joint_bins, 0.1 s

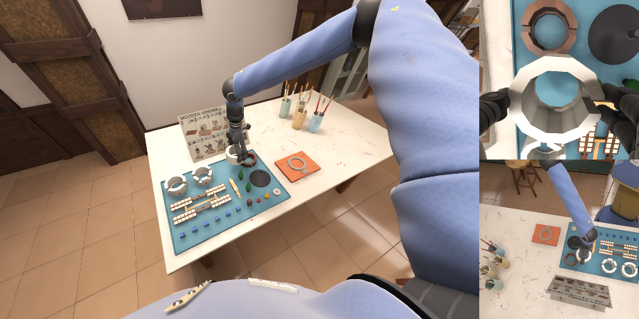R joints 110 15 -127 99 -56 14 -32, 769 -16 160, 0 0 -100, -91 -41 0, 104, tips 0 -68 176, 15 59 178, -15 59 178. Torso joints 728. Base. Head -3 47. Camera 138 -6 783, 68 -3 -74, -5 -100 0

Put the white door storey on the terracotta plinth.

128 136 128 131 125 126 122 149 128 128 128 128 128 128 128 128 128 128 128 128 128 128 128
